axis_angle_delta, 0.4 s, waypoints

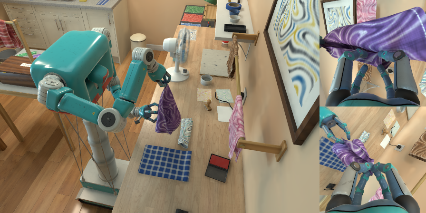R 497 -45 1342, 37 39 -85, 92 -2 39, 3, tips 0 -8 121, 2 0 118, 0 9 121, -10 0 122. L 466 -37 1118, 92 -18 34, 10 -74 -67, 36, tips 0 25 122, 24 0 122, 0 -25 122, -24 0 122. Base. Camera 669 -909 2011, -16 71 -69, 98 22 -1

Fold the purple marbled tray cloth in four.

right position: 0.0 0.0 0.0; gripper: 0.0; thumb: 0.0 0.9 -0.6; index: -0.8 0.0 -0.5; middle: 0.0 -1.6 -0.9; ring: 1.8 0.0 -1.1
left position: 0.1 0.0 1.0; gripper: 2.9; thumb: 0.0 -0.3 0.0; index: -0.3 0.0 0.0; middle: 0.0 0.3 0.0; ring: 0.3 0.0 0.0
